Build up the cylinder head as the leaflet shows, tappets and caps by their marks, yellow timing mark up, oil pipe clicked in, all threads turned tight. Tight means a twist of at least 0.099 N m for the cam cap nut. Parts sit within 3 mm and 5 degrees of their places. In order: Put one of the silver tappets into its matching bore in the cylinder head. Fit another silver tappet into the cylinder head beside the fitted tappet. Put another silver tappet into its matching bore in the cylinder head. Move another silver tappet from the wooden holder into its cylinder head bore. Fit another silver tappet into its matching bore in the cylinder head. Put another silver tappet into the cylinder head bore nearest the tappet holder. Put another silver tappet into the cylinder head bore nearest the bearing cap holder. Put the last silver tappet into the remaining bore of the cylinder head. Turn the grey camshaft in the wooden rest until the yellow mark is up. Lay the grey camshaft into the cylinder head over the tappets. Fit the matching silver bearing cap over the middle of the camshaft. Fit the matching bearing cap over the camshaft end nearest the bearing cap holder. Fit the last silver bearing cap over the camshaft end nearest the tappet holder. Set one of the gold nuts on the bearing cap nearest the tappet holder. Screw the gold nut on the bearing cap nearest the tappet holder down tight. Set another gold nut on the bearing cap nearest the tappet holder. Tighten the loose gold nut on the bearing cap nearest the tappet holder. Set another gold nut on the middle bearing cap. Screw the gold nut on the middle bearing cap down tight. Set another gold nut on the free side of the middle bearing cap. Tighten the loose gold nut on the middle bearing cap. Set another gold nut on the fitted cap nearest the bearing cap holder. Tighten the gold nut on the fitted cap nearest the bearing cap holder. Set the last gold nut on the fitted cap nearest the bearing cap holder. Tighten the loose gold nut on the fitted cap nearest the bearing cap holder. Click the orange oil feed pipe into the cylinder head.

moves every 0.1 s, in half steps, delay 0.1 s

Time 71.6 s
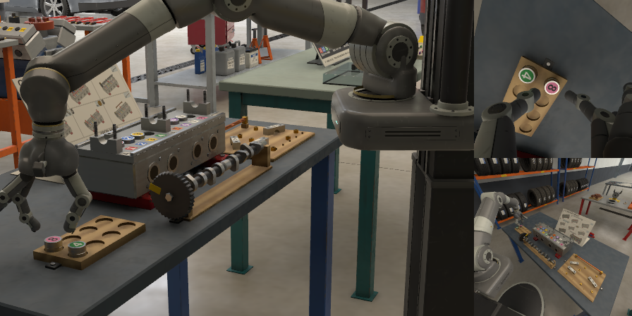C517 R405638593495600500400495502046t500464676i530624657m500533678r470622659e494530623

R498532500
R498538500
R500530500
R500516502
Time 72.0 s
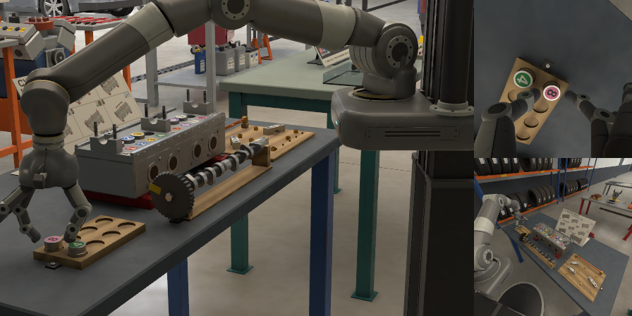C517 R405644593495600500400495502046t500464676i530625657m500533678r470622659e493534623

hold
R500500500
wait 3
Rt500509500m500492501r500502498
Rt500504499m500495499
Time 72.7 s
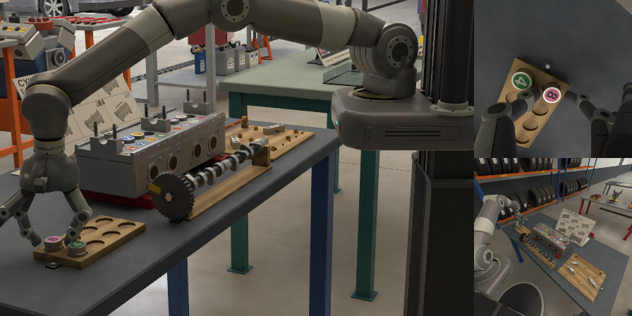C517 R404646593495600500400495502046t500464676i530625657m500533678r470622659e493535623

Rt500516495i500495504m500477493r500499500
Rt500505500i500501500m500495500r500503497
Rt500500501i500501499m500501501
Rt500514496i500498502m500480493r500504497
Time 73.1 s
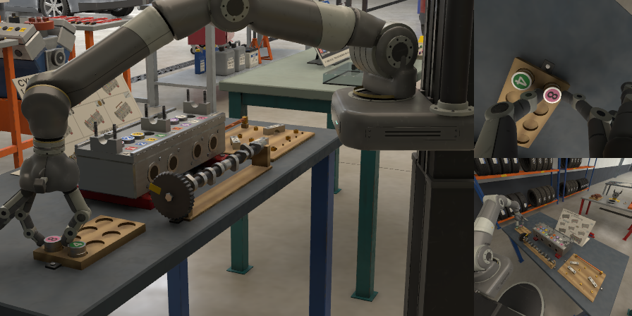C517 R404646593495600500400495502031t500471675i530623658m500525677r470619662e493535623

Rt500528488i500493506m500459479r500499500
Rt500536482m500449469r500495504
R500486502t500535483i500492506m500451470r500492506
R502462504t500536483i500492506m500449469r500492506
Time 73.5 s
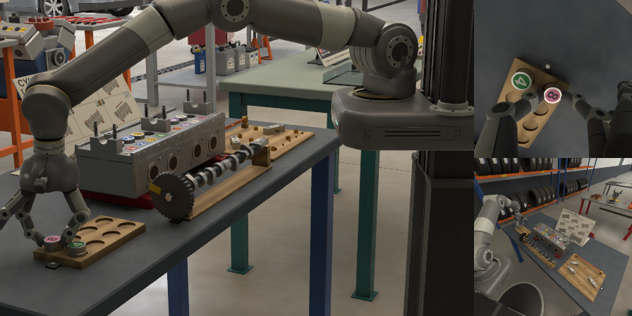C517 R405645593495600500400495502027t500473675i530618663m500524677r470618663e493535623

R509444523i500492506r500492506
R522436557i500492505r500492505
R531432582i500492505r500492505
R536430595500502500500t500535484i500492505
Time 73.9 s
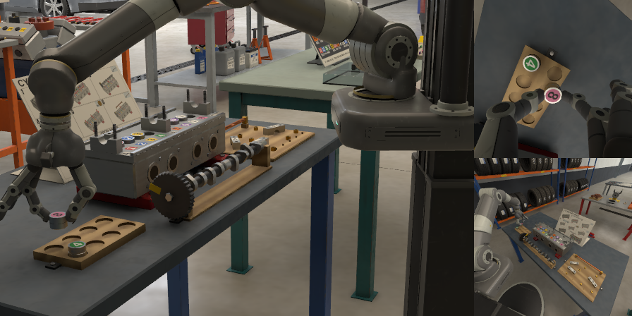C517 R408633602494600500400494502027t500473674i530608670m500524677r470608670e496524626

R536432595i500492505r500494503
R536434595
R536436597i500497501r500495502
R538434597r500495502
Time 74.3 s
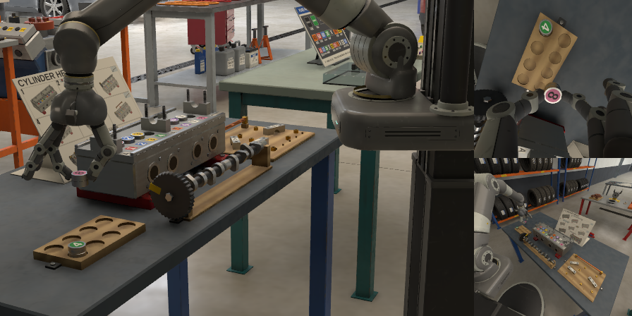C517 R417616625494600500400494503027t500473674i530599675m500524677r470600674e507500640

R538432597
R536434597500502498500i500497501r500496502
R535436599
R537436599i500496502
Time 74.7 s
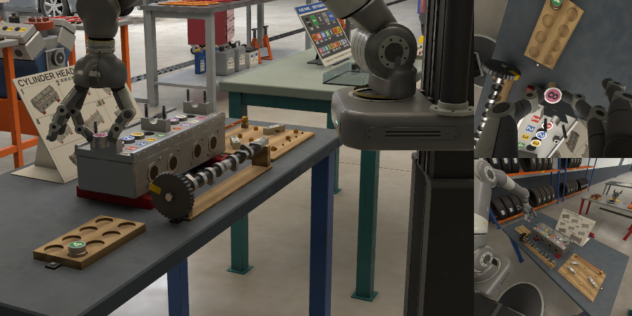C517 R425602647493600500400493504027t500473674i530597675m500524677r470595676e518488651

R539446601
R539464605
R540482611
R542492613500502498500
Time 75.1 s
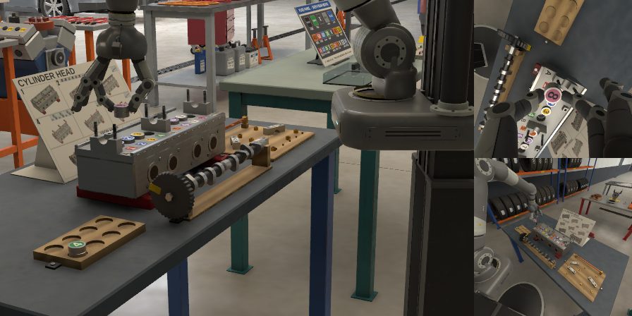C517 R433593667494600500400494504027t500473674i530595676m500524677r470595676e525482657

R544496614
R544498614
R542498613
R542500613502502498500
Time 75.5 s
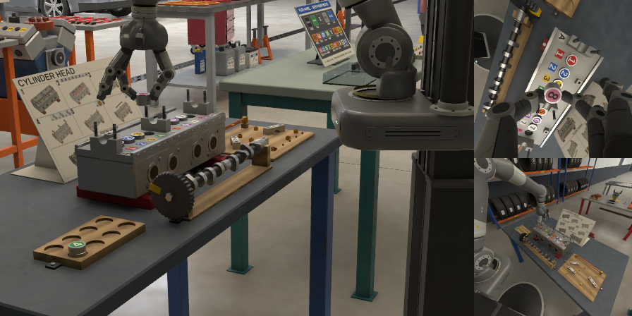C517 R442593693494600500400494504027t500473674i530595676m500524677r470595676e530479666

R544502614
R542508611
R542516613
R542522613
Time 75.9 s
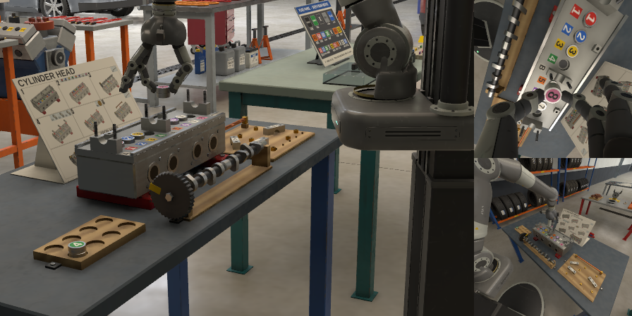C517 R452594718495600500400495505027t500473674i530595676m500524677r470595676e532479674

R542524609500502500500
R542526607
R536536595
R526552571
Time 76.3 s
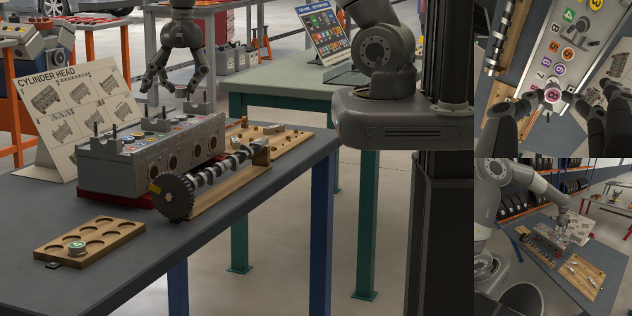C517 R461600743495600500400495506027t500473674i530595676m500524677r470595676e531483685

R517558542
R506550519e480520514
R502534504
R500514498
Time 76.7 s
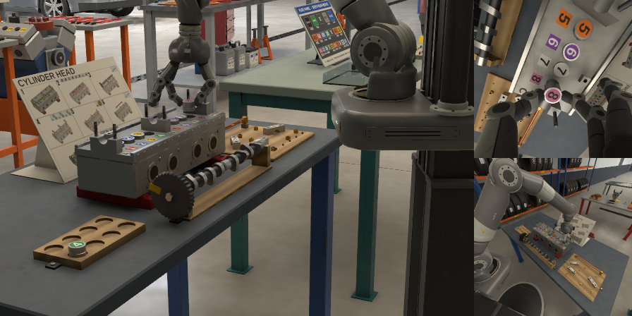C517 R464612751495600500400495506027t500473674i530595676m500524677r470595676e527489692

hold
hold
hold
hold
hold
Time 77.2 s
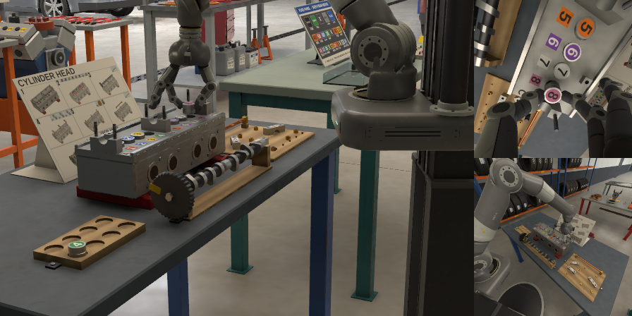C517 R464612751495600500400495506027t500473674i530595676m500524677r470595676e526489692

R500500498
hold
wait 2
R502504500
R502510500498500502500
